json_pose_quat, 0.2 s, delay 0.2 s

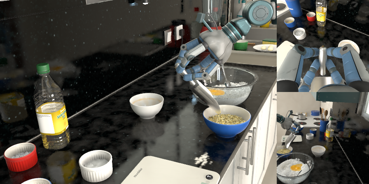R 76 -475 226, 41 -68 -61, -84 -2 -54, 27, tips 0 -24 157, 25 0 157, 0 22 157, -22 0 157. Camera 874 -111 509, -77 -52 -37, -54 84 -7
{"arm": {"position": [0.076, -0.475, 0.226], "rotation": [0.061, 0.566, -0.698, 0.435], "gripper": 0.027, "thumb": [0.000, -0.024, 0.157], "index": [0.025, 0.000, 0.157], "middle": [0.000, 0.022, 0.157], "ring": [-0.022, 0.000, 0.157]}}

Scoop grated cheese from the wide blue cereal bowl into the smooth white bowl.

{"arm": {"position": [0.073, -0.469, 0.201], "rotation": [0.068, 0.563, -0.692, 0.446], "gripper": 0.012, "thumb": [0.000, -0.003, 0.146], "index": [-0.005, -0.002, 0.141], "middle": [0.001, -0.008, 0.138], "ring": [0.007, -0.002, 0.139]}}
